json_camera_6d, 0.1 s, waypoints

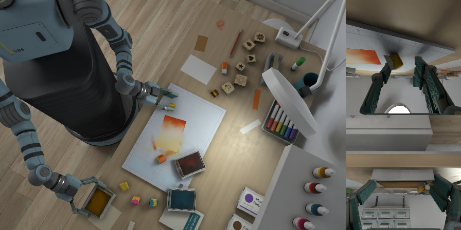R -309 334 1012, 67 53 51, 48 -84 25, 110. L -6 -56 1109, 76 26 59, 11 -95 28, 50. Camera 1087, 0 -28 -96
{"right": {"position": [-0.309, 0.334, 1.012], "rotation": [-0.565, -0.074, 0.822, 0.476, -0.843, 0.252], "gripper": 0.110}, "left": {"position": [-0.006, -0.056, 1.109], "rotation": [-0.640, 0.148, 0.754, 0.108, -0.954, 0.279], "gripper": 0.050}}

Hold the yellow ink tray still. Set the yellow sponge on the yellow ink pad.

{"right": {"position": [-0.309, 0.334, 1.013], "rotation": [-0.574, -0.087, 0.814, 0.478, -0.843, 0.247], "gripper": 0.100}, "left": {"position": [-0.012, -0.053, 1.109], "rotation": [-0.641, 0.145, 0.754, 0.111, -0.954, 0.278], "gripper": 0.050}}
